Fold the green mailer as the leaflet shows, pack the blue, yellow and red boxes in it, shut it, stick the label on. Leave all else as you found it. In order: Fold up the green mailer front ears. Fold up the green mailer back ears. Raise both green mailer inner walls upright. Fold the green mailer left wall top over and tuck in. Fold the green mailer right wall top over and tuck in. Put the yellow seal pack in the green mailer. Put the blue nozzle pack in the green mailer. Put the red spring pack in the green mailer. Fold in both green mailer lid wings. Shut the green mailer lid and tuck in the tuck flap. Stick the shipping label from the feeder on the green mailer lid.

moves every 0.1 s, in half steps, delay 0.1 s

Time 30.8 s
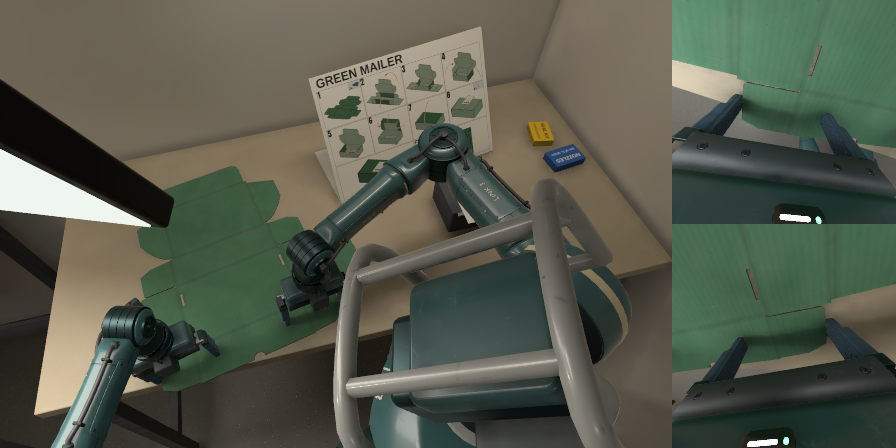C555 R477710348494600497591507541110e540645393 L416710321507600503591492540110e409649244

R486468493 L519470507
R483464492 L522466507
R483464492 L520466509
R503482501 L499484498
R526508511 L476510489
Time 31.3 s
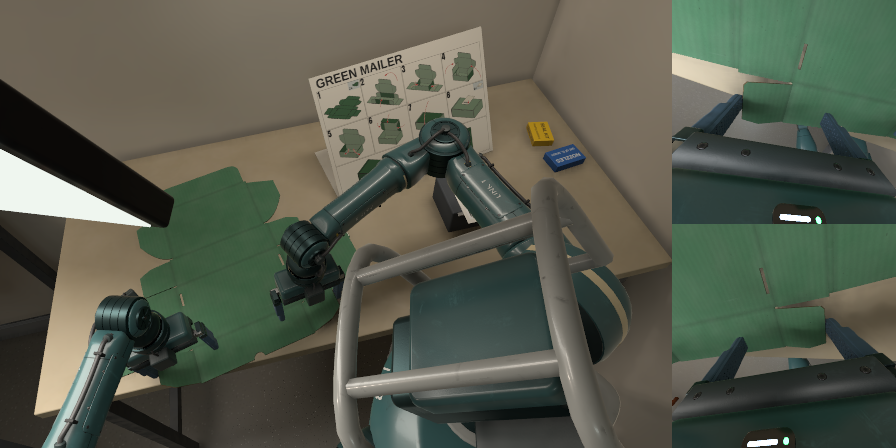C555 R475702347492600497591508541110e540642393 L418701321508600504592491539110e409646244

R531532515 L470534486
R517544508 L484544494
R492536495 L507534503
R474516489 L526518511e499500513
R474502489 L526504511
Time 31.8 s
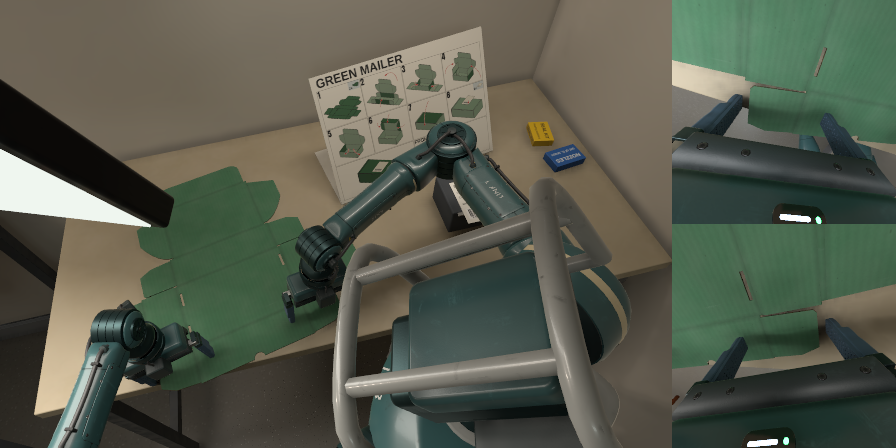C555 R478710348491600496591510541110e544646395 L415709320510599504591489539110e410649242

R483498492 L517498508
R487484494 L514484507
R484468494499500506489 L517470508501502497489
R480452491 L523456509
R475446487496500505477 L529450512501502494475
